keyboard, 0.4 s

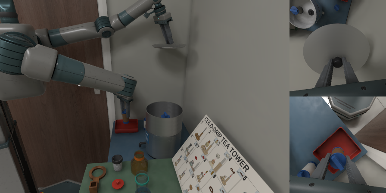R -140 604 1104, 0 100 0, -70 0 71, 47. L 153 100 1114, 36 92 16, -42 0 91, 29. Base. Camera 659, 0 39 92, 100 0 0

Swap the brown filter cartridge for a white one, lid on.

R> d1 f40 s1 x10 L> x28
